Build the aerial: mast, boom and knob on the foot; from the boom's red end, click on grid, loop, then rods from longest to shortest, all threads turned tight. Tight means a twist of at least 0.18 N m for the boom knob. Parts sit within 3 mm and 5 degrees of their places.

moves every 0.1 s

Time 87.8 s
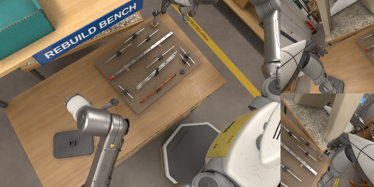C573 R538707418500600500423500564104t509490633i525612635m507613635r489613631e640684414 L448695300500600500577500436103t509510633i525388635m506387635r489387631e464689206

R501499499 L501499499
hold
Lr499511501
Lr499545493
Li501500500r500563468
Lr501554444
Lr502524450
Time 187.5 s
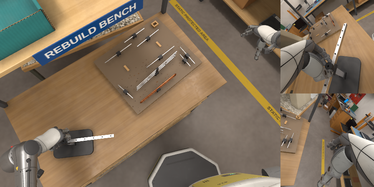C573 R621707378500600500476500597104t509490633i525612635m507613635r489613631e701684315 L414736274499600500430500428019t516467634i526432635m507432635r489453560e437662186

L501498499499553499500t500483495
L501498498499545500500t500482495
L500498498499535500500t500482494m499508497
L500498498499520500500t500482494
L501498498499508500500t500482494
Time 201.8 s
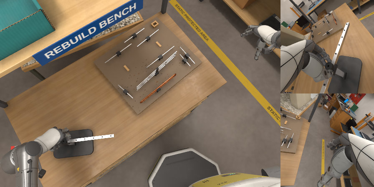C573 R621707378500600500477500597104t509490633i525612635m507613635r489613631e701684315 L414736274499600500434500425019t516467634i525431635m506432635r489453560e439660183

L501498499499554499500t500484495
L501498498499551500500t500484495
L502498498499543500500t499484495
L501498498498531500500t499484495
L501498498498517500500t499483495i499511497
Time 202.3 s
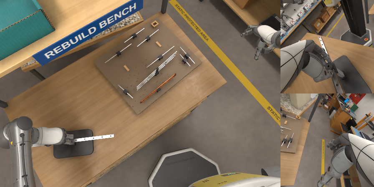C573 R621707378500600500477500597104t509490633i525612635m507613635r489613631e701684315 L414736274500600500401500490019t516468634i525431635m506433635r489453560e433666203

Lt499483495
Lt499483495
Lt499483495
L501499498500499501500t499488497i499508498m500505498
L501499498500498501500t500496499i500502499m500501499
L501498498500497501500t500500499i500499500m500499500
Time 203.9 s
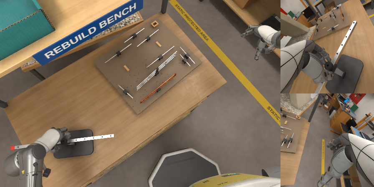C573 R621707378500600500477500597104t509490633i525612635m507613635r489613631e701684315 L414736273499600498464498407030t515473634i526426635m506426635r489455565e441659179

L502498500502455501500r500501505
L502497500503462501500r500502504
L502497500503466501500i499500500r500501502
L503498500502468500500e509485500
L505499501502468500500
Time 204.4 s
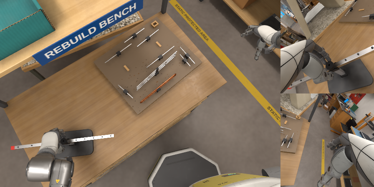C573 R621707378500600500477500597104t509490633i525612635m507613635r489613631e701684315 L414736273500600498532498405031t515473634i525425635m507426635r489456570e449648175

L504498500502465501500e498507497
L502498500502457501500r500500501
L501498501502451501500
L501499501501447501500
L502500500500446500500
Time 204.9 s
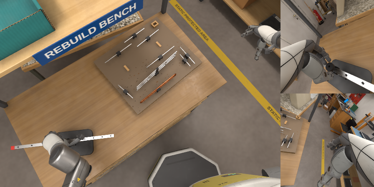C573 R621707378500600500477500597104t509490633i525612635m507613635r489613631e701684315 L414736274500600500590500457031t515473634i525425635m507426635r489456571e445653178

L502500500499446500500
L502500499499446500500
L502499499499446500500
L502499499498452500500
L502500500498468500500t500500501
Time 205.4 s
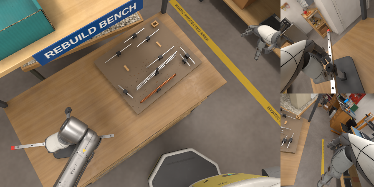C573 R621707378500600500477500597104t509490633i525612635m507613635r489613631e701684315 L414736273499600501588500548031t515473634i525425635m507426635r489456571e434665198

L502500500498481500500
L502500499499485499500
L502500499499487499500
L501500500499492500500
hold
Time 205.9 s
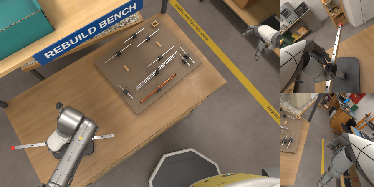C573 R621707378500600500477500597104t509490633i525612635m507613635r489613631e701684315 L414736274500600500572501570031t515474635i525425635m507426635r489456571e432668205

hold
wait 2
Lt500497499i500501500
L501499499t501494500i500504500m500504500
Li500505500
Lt500501500i500505500m500504500
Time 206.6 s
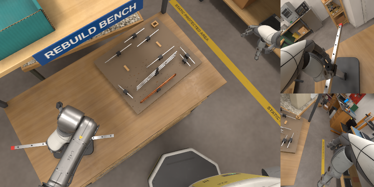C573 R621707378500600500477500597104t509490633i525612635m507613635r489613631e701684315 L414736274500600499572501570025t515471635i525429635m507429635r489456571e431669205

Lt500501499i500505500m500504500
Li500505500m500504500
Li500505500m500504500
Li500500499m500505500
Lt501493499i500503499m500502499
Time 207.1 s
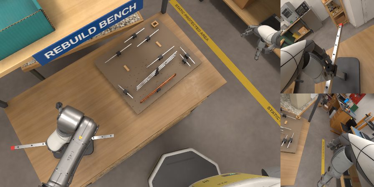C573 R621707378500600500476500597104t509490633i525612635m507613635r489613631e701684315 L414736274500600499572501570023t515473634i525433635m507434636r489456571e432669205

Lt501484496i499507497m499505497r500500497
L501499499500501500500t502481495i499509497m499506496
L501499499500512500500t501484496i499508498m500506497r500500497
L501499499501526500500t501484496i498509498m500507498r500500497
L501498499501539500500t501484496r500500497
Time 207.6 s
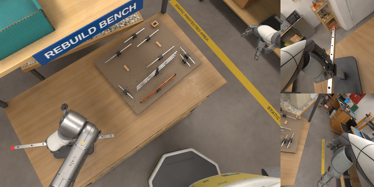C573 R621707378500600500476500597104t509490633i525612635m507613635r489613631e701684315 L414736274500600500586501550020t515470634i526434636m507434635r489456567e432667201

L501499499500547500500t501482495i498510497m500508497r500500497
L501499499500552500500t502479494i498511496m500509496r500499497e518478459
L501499498501553499500t502478494i498512496r500499497
L501499498501553499500t502478493r500499497
L501499498501553499500t501478493
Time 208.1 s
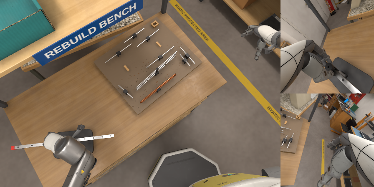C573 R621707378500600500477500597104t509490633i525612635m507613635r489613631e701684315 L414736274500600498592500461019t515470634i525434636m507434635r489455562e442655181

L501499498501552499500t501479494r500499498e519486472
L501499497501550499500t501479494m499510496
L501499497501544499500t501479494r500498499
L500499497501537499500t501480493i498513495
L499499497501532500500t501480494i498514495m500511495
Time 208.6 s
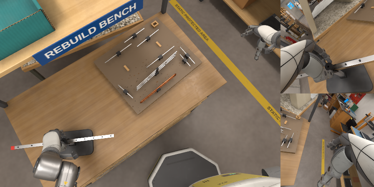C573 R621707378500600500477500597104t509490633i525612635m507613635r489613631e701684315 L414736274500600499537499407019t515469634i526433636m506433635r489453560e449649174

L499499497501531500500t501480494
L499499498500531500500t501481494
L499499498499533499500t501481493
L500499498499539499500t501481493
L500499498500544499500t501481494
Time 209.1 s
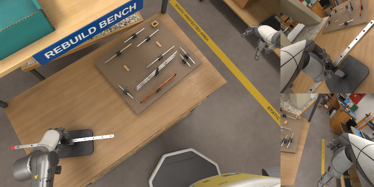C573 R621707378500600500477500597104t509490633i525612635m507613635r489613631e701684315 L414736274499600500476500403019t515468633i526433636m507433635r489453560e444655176

L500499498500540499500t501481494
L500498498499531499500t501481494
L500498498499517499500t501481494
Lt501481494
Lt501481494
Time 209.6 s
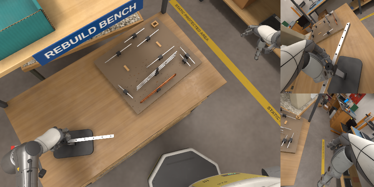C573 R621707378500600500476500597104t509490633i525612635m507613635r489613631e701684315 L414736274500600500443500418019t515469633i526433636m507433635r489453560e439660183

Lt500481494
L500498498499503500500t500481494
L500498498499513500500t500481494
L500499498500523500500t500481494
L500499498500529500500t500481494
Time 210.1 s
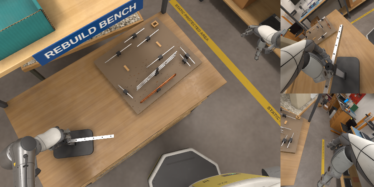C573 R621707378500600500477500597104t509490633i525612635m507613635r489613631e701684315 L414736274500600501426500433019t515469633i526433636m507433635r489453560e437661187

L500498498499527500500t500481494
L500498498499517500500t500481494
Lt500481494
Lt500481494i497515495
Lt500481494
